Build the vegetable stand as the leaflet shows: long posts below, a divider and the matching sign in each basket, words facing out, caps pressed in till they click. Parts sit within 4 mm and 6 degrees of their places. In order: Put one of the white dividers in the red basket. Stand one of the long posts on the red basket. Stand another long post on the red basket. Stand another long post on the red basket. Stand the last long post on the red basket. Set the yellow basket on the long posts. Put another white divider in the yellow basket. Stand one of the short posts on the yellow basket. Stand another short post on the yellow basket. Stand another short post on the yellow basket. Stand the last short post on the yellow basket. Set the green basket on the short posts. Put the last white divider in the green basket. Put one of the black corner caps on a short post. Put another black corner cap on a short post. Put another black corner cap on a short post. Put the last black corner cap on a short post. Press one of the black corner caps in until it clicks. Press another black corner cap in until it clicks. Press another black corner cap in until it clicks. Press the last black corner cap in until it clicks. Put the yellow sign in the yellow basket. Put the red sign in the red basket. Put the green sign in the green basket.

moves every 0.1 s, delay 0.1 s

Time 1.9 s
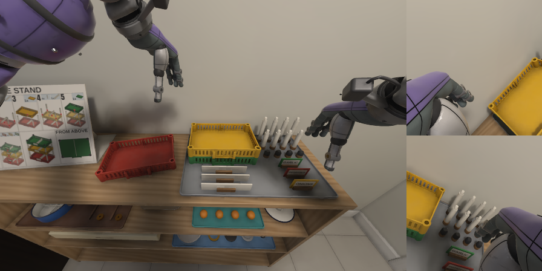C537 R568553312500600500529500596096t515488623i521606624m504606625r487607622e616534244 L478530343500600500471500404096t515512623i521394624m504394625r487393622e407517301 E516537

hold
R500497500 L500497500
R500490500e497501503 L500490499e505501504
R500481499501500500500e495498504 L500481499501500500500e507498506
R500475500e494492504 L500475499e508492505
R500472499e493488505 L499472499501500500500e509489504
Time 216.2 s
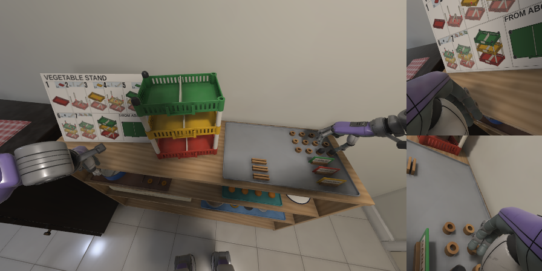C550 R631618336500600500427500569046t515516624i524577626m506577625r490540566e621544262 L408609307500600500569500428026t515474624i523432625m506433626r490460566e375534240 E496550

hold
hold
R500505500t500506500i500493500m500494500
R500512499t500511500i500488500m500488500
R500516499t500512500i500487500m500488500
R501515500t500511500i500486500m500487500
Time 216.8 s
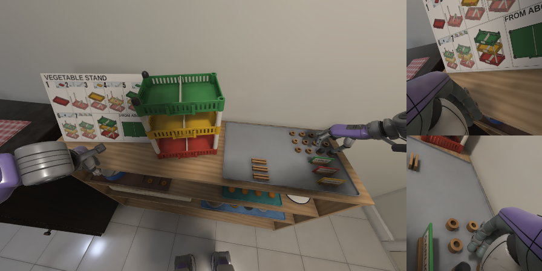C550 R631621336500600500427500569031t515523624i524569626m506569626r490540566e620546263 L408609307500600500569500428026t515474624i523432625m506433626r490460566e375534240 E496550

R500511500t500510500i500493499m500494499
R500506500t500508500i500494499m500494499
Rt501502499m500498499
R501502500t501508497i499493498m500495498r500500498
Rt502514495i498490497m499492497r500500497
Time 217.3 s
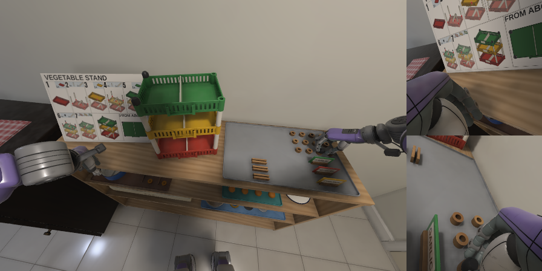C550 R631625336500600500427500569016t515530625i525561626m507561625r490540566e619548264 L409609307500600500569500428026t515474624i523432625m506433626r490460566e375534240 E496550

Rt502516495i498490497m499492497
Rt502517495i498489497m499491497r500500497
Rr500500497
hold
R501499499r500500497
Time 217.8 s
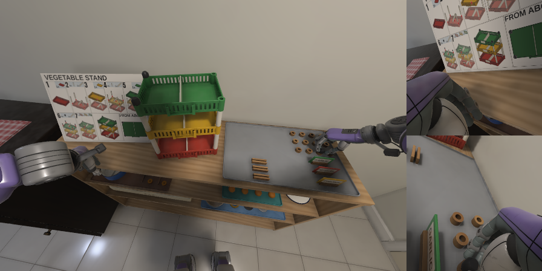C550 R631625337500600500427500569015t515530624i525560626m506560625r490540561e619548264 L409609307500600500569500428026t515474624i523432625m506433626r490460566e375534240 E496550

R501496499
R501492500
R500489500r500501498
R500487500
R499485501
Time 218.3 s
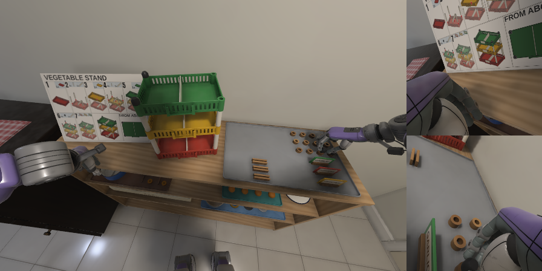C550 R631622336500600500427500569015t515530624i525559626m506560625r490541558e620545262 L408609307500600500569500428026t515474624i523432625m506433626r490460566e375534240 E496550

R494483503t502517494m500493497r500501498
R486481504501499501500
R476477508501498502500
R467475511502498503500
R459473513502497503500
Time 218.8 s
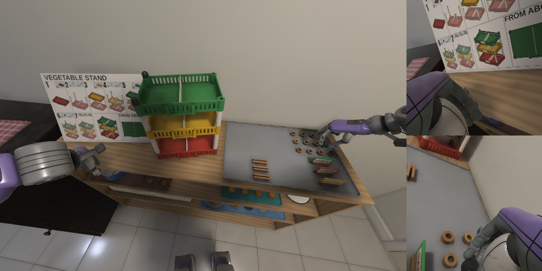C550 R624611339498600501426498567015t515530624i525559626m506560625r490542556e622540259 L408609307500600500569500428026t515474624i523432625m506433626r490460566e375534240 E496550

R456472514502496504500
R455473515502496504500e500493504
R455474515502497504500e499493505
R455474514503497504500
R455473515503497504500
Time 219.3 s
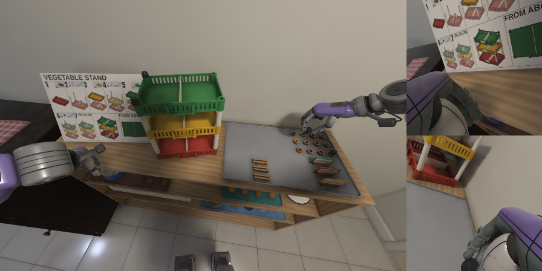C550 R601597346492600505423491563015t515530624i525559626m506560625r490542556e622537260 L409608307500600500569500428026t515474624i523432625m506433626r490460566e375534239 E496550

R454474515502496504500
R455474515502496504500
R456475514502497504500i497489496r499501500
R455474514503497504500
R454473515503497504500
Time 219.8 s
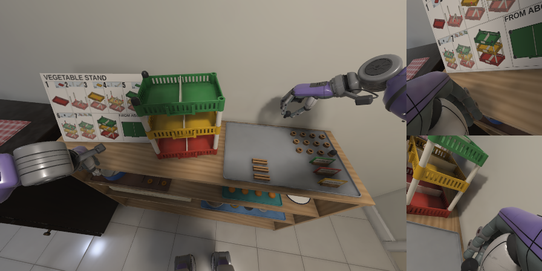C550 R574581355484598509420482557015t515530624i524559626m506560625r489543556e619537268 L408609307500600500569500428026t515474624i523432625m506433626r490460566e375534239 E496550

R455474515503497503500e488497523
R455474515503496503500e487495523
R455474515502496504500
R456476515502497504500
R456474515503497504500
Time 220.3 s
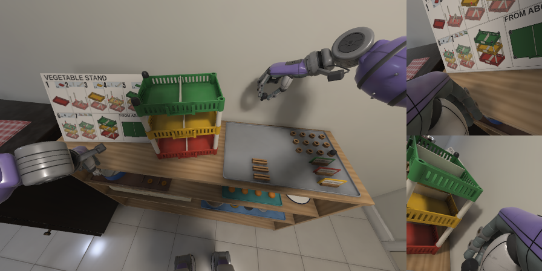C550 R550568363478597512417475551015t515530624i524559626m506560625r489543556e611536281 L409609307500600500569500428026t515474624i523432625m506433626r490460566e375534240 E496550

R454473515503497504500
R454474515503497504500
R454475515503497504500e475491526
R456476515502496503500e473489525
R458479514502496503500
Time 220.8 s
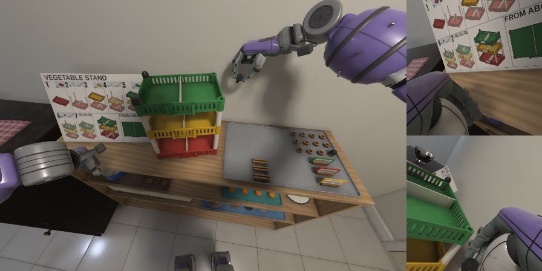C550 R525554372471595514416467544015t515530624i524559626m506560625r489543556e598532295 L408609307500600500569500428026t515474624i523432625m506433626r490460566e375534240 E496550

R463486512502497503500
R473495509503498503500
R484504505502499503500
R494506502
hold
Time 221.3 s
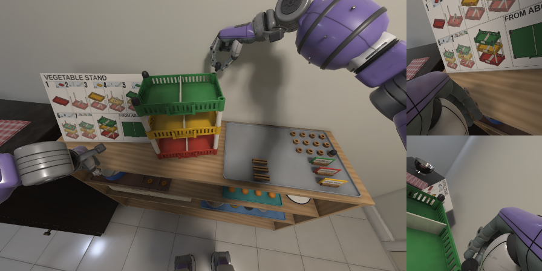C550 R513552376466593516416463540015t515530624i524559626m506560625r489543556e590533301 L409609307500600500569500428026t515474624i523432625m506433626r490460566e375534240 E496550

hold
hold
R500501500
R499502502499499500500
R497502503498498500500
R496503504497498500500
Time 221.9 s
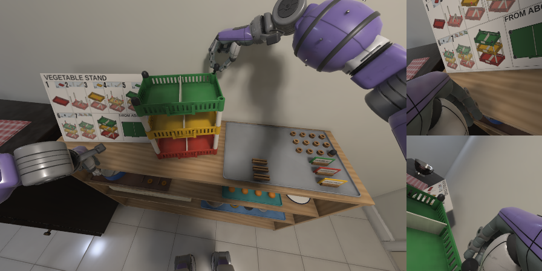C550 R512553376466593514416463539015t515530624i524559626m506560625r489543556e589533302 L408609307500600500569500428026t515474624i523432625m506433626r490460566e375534240 E496550

R498503503
R499503501499500500500
R501502499
R501502499
R502501499
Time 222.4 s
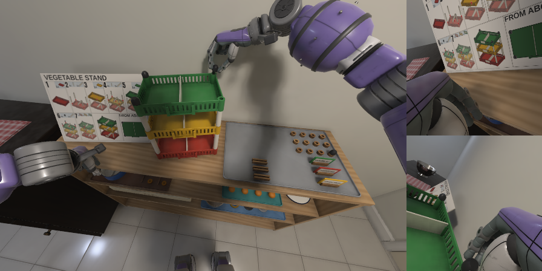C550 R512554377465593512416464540015t515530624i524559626m506560625r489543556e588534303 L408609307500600500569500428026t515474624i523432625m506433626r490460566e375534240 E496550

R502501499
R502501499
R502501500500500499500
R500501501498500496500
R498501501496500492500
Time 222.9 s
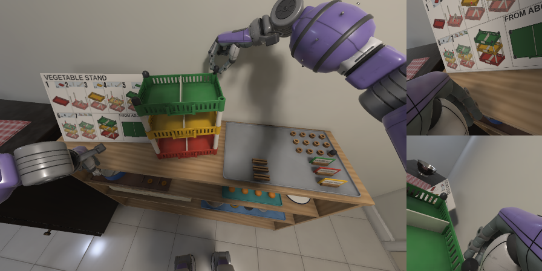C550 R513554377468594511415466540015t515530624i524559626m506560625r489543556e588533303 L408609307500600500569500428026t515474624i523432625m506433626r490460566e375534240 E496550

R495502502495500489500
R494503503494500487500
R494503503494500487500
R495503503495500487500
R496503502496500490500
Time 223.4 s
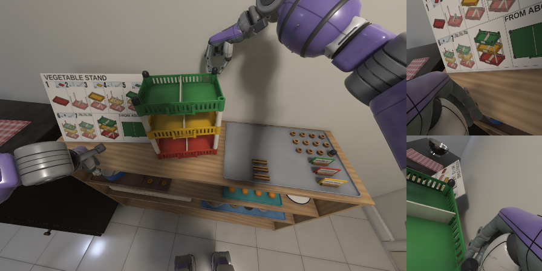C550 R511556377491600500410492542015t515530624i524559626m506560625r489543556e577526308 L409609307500600500569500428026t515474624i523432625m506433626r490460566e375534240 E496550

R496503502496500492500
R498502501498500495500
hold
hold
hold
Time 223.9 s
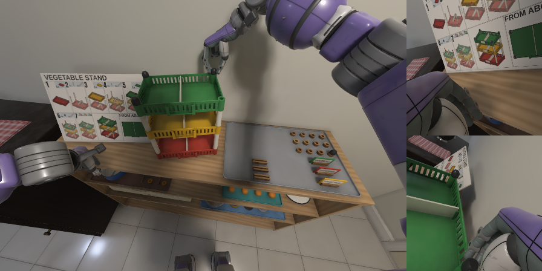C550 R510557378497600498409498542015t515530624i524559626m506560625r489543556e572524310 L408609307500600500569500428026t515474624i523432625m506433626r490460566e375534240 E496550

Rt501511497i499493498m500496499
Rt500503500i500498500m500499500
Rt500499500i500501500m500501500
Rt500499500i500502500m500501500
R500501501t500499500i499502500m500502500
Rt500498500i499503500m500503500
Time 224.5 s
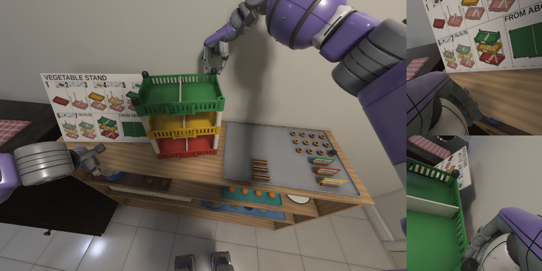C550 R510557378497600498409498542019t515528624i524561626m506562626r489543556e572524310 L408609307500600500569500428026t515474624i523432625m506433626r490460566e375534240 E496550

R500500500t500493500i500509500m500508500r500499502
R500499500t500488500i500517499m500513500r501498506
R500490500i500520498m500513500r501497507e499491499
R502481499t501495500i500509499r501498506
R512479496500502500500i500501500r500499504
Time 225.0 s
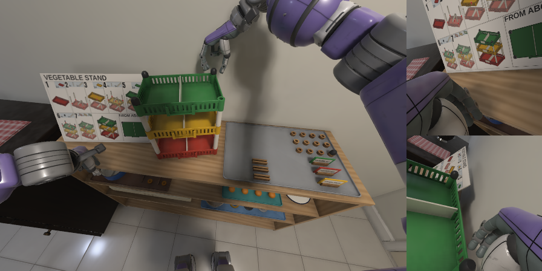C550 R510553378497600498409498542048t515516624i524581625m506577625r490540563e572521309 L408609307500600500569500428026t515474624i523432625m506433626r490460566e375534240 E496550

R524486492500504500500r500500503
R537498488500506500500i500498500
R545511486500507500500
R548519485499508500500i500499500e544509477
R547522485499507499500
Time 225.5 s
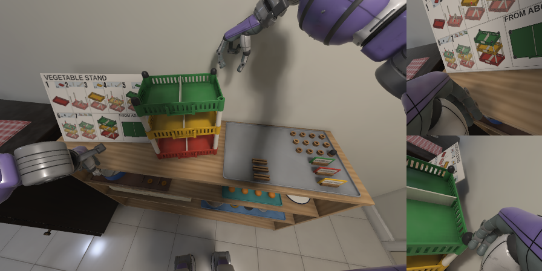C550 R529554371497600498415498552046t515516624i524578625m506578625r490540566e590522301 L408609307500600500569500428026t515474624i523432625m506433626r490460566e375534240 E496550

R546523485500507499500
R546524485500507500500
R546523485500507500500
R547524485499508499500
R547525485499508499500e526506469
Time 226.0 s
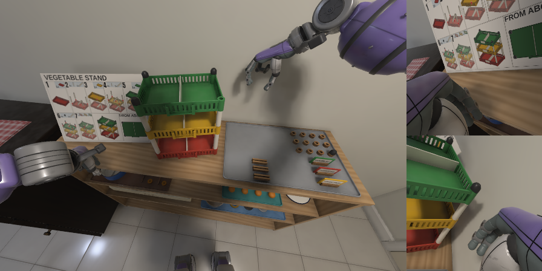C550 R554566363497600499423499563046t515516624i524577625m506578625r490540566e608529286 L408609307500600500569500428026t515474624i523432625m506433626r490460566e375534240 E496550

R546524485500507500500
R545523485500507500500
R547524484500507499500
R546524485500507499500
R547524485500507499500
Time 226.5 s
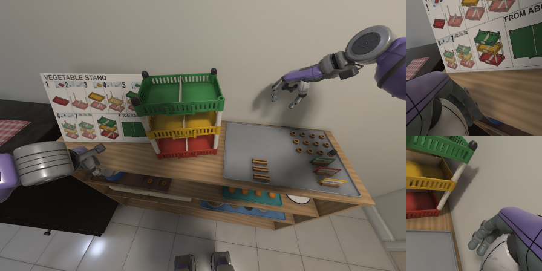C550 R581580354498600499433499574046t515516624i524577625m506578625r490540566e619532269 L408609307500600500569500428026t515474624i523432625m506433626r490460566e375534239 E496550

R547523486500508500500
R546523486500508500500
R546524485500507499500
R546524485500507499500
R546524485500507499500
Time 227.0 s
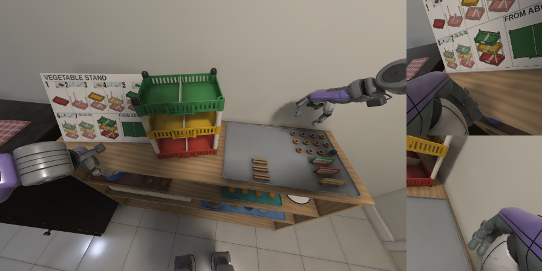C550 R606593346499600500443500582046t515516624i524577625m506578625r490540566e624533256 L408609307500600500569500428026t515474624i523432625m506433626r490460566e375534239 E496550

R546524485500507499500
R547524485500508499500
R546524485500508500500
R544525485500507500500
R544526486500507499500
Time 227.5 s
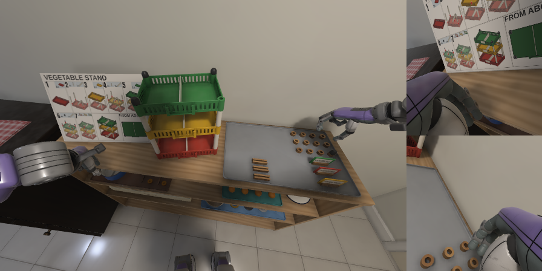C550 R628604339499600500454500589046t515516624i524577625m506578625r490540566e625534251 L409609307500600500569500428026t515474624i523432625m506433626r490460566e375534239 E496550

R538525488500507499500
R533526490500506499500
R521524493500505499500
R510519497
R503511499
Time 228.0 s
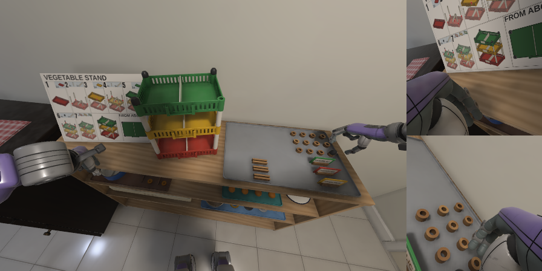C550 R642617334500600500463500593046t515516624i524577625m506578625r490540566e624538254 L408609307500600500569500428026t515474624i523432625m506433626r490460566e375534239 E496550

hold
R500500500500501500500
hold
hold
R501506499t500503500i500497500m500497500
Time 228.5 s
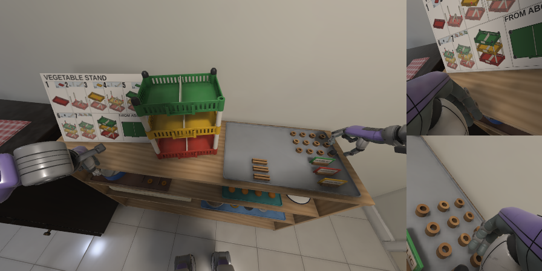C550 R642618334500600500464500593046t515516624i524577625m506578625r490540566e624538254 L408609307500600500569500428026t515474624i523432625m506433626r490460566e375534240 E496550

R501512499t500508500i500492500m500491500
R501516499t500512500i500488500m500488500
R501515500t500511500i500488500m500487500
R500511500t500511500i500488500m500488500
R500506500t500509500i500495500m500494500
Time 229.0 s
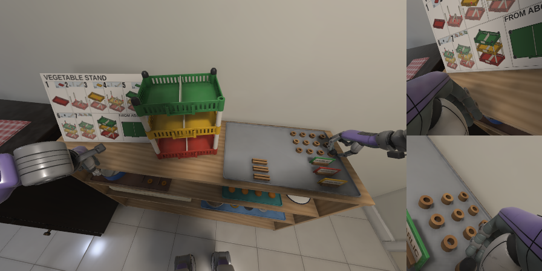C550 R643624334500600500464500593018t515529625i524563626m506562626r490540566e623542257 L409609307500600500569500428026t515474624i523432625m506433626r490460566e375534239 E496550

Rt500499500i500499500m500499500
R500503499t500506498i499497499m500497498r500500499
Rt501512495i499493497m500494496r500500497
Rt501517494i498491497m500492496
Rt501515495r500500497
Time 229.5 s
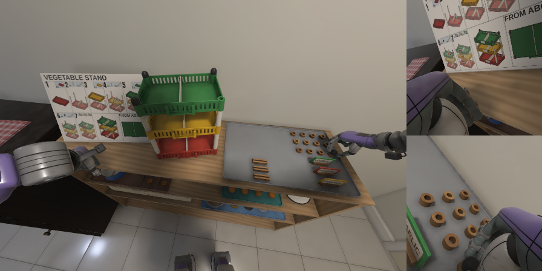C550 R643625334500600500464500593015t515531624i524561625m507561625r490540563e623542257 L408609307500600500569500428026t515474624i523432625m506433626r490460566e375534239 E496550

Rt501516495i498491497m499490496r500500497
hold
R500497500r500500497
R500495500
R500492500t502516495m500492497r500501497
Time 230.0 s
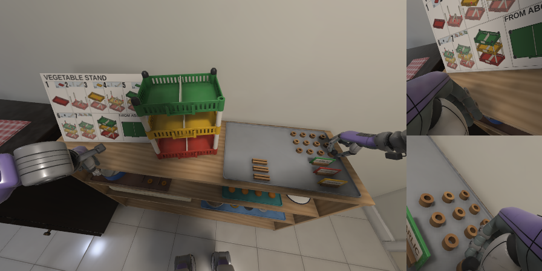C550 R643624334500600500464500593015t515531624i523561625m506560625r490540559e623541256 L409609307500600500569500428026t515474624i523432625m506433626r490460566e375534239 E496550

R500490500
R500487500
R499485500r500501499
R493483500500499500500
R486480501501497501500
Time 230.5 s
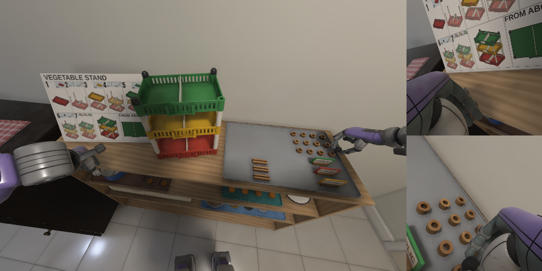C550 R642617334500600500463500593015t516531624i523561625m506560625r490542557e624538253 L408609307500600500569500428026t515474624i523432625m506433626r490460566e375534239 E496550

R474477501502495502500t501516495r499501499
R464475501502494503500
R457473501503493503500
R453472501503492503500
R452474500503492503500
